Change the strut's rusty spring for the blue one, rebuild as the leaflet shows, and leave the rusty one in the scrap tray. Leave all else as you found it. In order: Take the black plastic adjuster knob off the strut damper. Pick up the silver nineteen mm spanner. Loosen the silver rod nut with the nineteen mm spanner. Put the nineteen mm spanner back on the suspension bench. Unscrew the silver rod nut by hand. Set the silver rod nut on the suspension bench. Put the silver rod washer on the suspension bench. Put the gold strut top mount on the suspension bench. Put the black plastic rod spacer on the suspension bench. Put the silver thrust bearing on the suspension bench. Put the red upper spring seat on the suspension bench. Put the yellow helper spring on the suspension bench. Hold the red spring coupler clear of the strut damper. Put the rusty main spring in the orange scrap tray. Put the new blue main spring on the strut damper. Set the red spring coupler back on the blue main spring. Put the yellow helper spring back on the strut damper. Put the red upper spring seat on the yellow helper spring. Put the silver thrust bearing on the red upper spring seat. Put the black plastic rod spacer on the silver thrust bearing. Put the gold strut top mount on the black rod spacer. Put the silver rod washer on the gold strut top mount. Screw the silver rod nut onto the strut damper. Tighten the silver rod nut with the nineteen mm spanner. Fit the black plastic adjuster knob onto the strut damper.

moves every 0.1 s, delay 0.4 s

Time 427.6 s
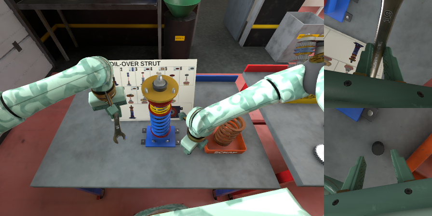C553 R530647305500600500571500571044e590550310 L455620325500600500403500476019e400564279 E490553

L497541480499508500500
L498537489500504500500
L500532495
L500522499
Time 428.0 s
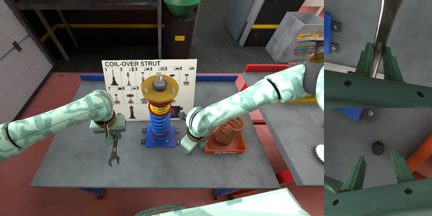C553 R530647305500600500571500571044e590550310 L453639312500600500400500495019e396575269 E490553

L500513500
L500505500
hold
hold
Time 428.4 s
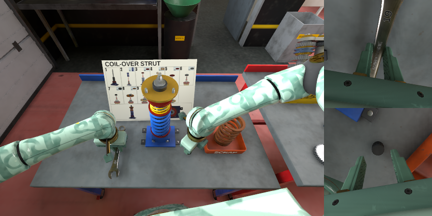C553 R530647305500600500571500571044e590550310 L452657306500600499400500502019e398584263 E490553

R500508500 L500500500500500500526
R500516500
R501519499
R501517500
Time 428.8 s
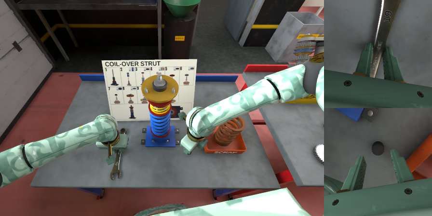C553 R530647305500600500571500571044e590550310 L452659306500600500400500502019e399584263 E490553

R500516499
R500513500 L500498500
R500508500 L500490500
R500502499500500500460 L501480500
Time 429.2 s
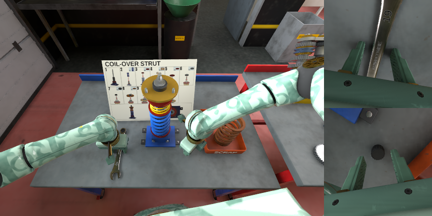C553 R531653305500600500571500571044e589555309 L452659306500600500400500502045e399584263 E490553

R500500499500500500460 L501467503
R500499500501500500460 L501458507
R500499500501500500490 L501454512
R500500500500500500490 L500454517
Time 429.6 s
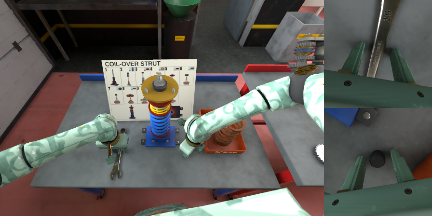C553 R530658305500600500571500571044e588558309 L452656306500600500400500502045e397583263 E490553

R500500499500500500490 L500455519
L500458519
L500467516
R500498500 L501477511
